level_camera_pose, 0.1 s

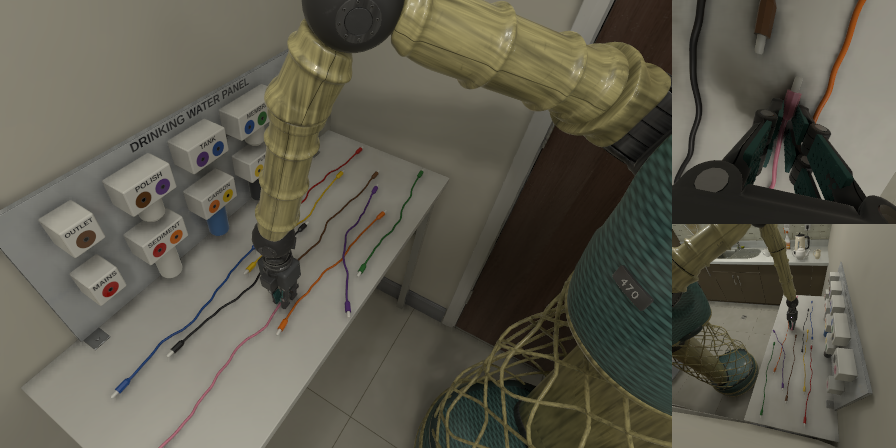R -93 848 561, 4 100 6, 83 0 -56, 13. Base. Camera 867, 3 72 69, 100 -4 0
R477712390504600506583500444013 B500500500

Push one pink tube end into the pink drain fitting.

R477709392504600506584500446000
